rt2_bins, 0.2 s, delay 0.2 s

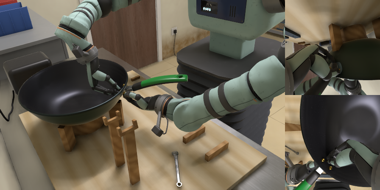R 497 -48 1005, -51 72 -46, 30 -36 -89, 0, tips 10 37 103, 18 43 105, 4 44 105. L 485 -36 995, 49 -73 48, 34 67 66, 0, tips 17 -29 90, 17 -46 92, 6 -37 55. Base. Camera 831 484 1397, -52 -65 -56, -75 66 -7

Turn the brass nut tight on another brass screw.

0 128 128 128 128 128 128 255 128 128 128 128 128 128 128 128 128 128 129 128 105 165 108 238 128 130 128 128 125 128 128 128 128 128 128 128
